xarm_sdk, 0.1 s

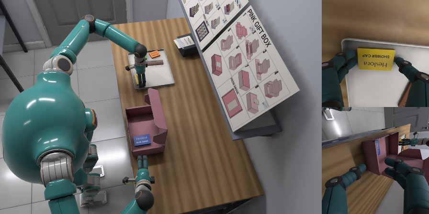R 357 -215 964, 11 77 -62, 10 61 78, 39, tips 0 -29 145, 12 27 147, -12 28 146. L 446 347 840, -2 0 -100, -5 100 0, 85, tips 0 52 146, 12 -51 147, -12 -50 147. Base. Camera 282 -591 2120, 16 49 -86, 97 -22 7
right.set_servo_cartesian([357.5, -215.0, 964.3, 128.5, -0.5, 171.3])
right.set_gripper_position(265)
right.move_thumb(0.0, -28.9, 145.3)
right.move_index(11.5, 27.4, 146.7)
right.move_middle(-11.5, 27.6, 146.3)
left.set_servo_cartesian([446.2, 347.0, 840.5, -179.8, -0.9, -176.9])
left.set_gripper_position(573)
left.move_thumb(0.0, 51.7, 145.6)
left.move_index(11.5, -50.6, 146.8)
left.move_middle(-11.5, -50.3, 146.8)
base.move(0.0, 0.0, 0.0)

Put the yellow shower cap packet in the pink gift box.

right.set_servo_cartesian([357.7, -215.0, 964.3, 128.5, -0.6, 171.3])
right.move_thumb(0.0, -29.2, 145.3)
right.move_index(11.5, 28.1, 146.2)
right.move_middle(-11.5, 28.1, 146.2)
left.set_servo_cartesian([445.6, 347.5, 839.0, -180.0, -0.7, -176.8])
left.set_gripper_position(578)
left.move_thumb(0.0, 52.0, 145.6)
left.move_index(11.5, -51.0, 146.8)
left.move_middle(-11.5, -50.8, 147.0)
